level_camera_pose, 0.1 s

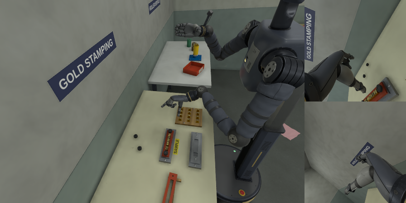R 169 269 887, -27 -17 -95, -93 -20 31, 96, tips 15 -12 123, 21 106 124, 4 106 125, -13 107 122, -28 104 102. L 54 702 730, -52 79 -34, 84 38 -39, 71, tips 15 12 123, 15 -104 124, 6 -44 74, -10 -40 66, -22 -39 60. Base. Camera 1726, -6 65 76, 100 9 0
R542567472473483405407480531096t500500500i500500500m500500500r500500500l500500500 L514676432448579466584538461071t500500500i500500500m500500500r500500500l500500500 B500500500

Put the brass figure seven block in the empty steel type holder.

L526683437465587465592524468071i501498500
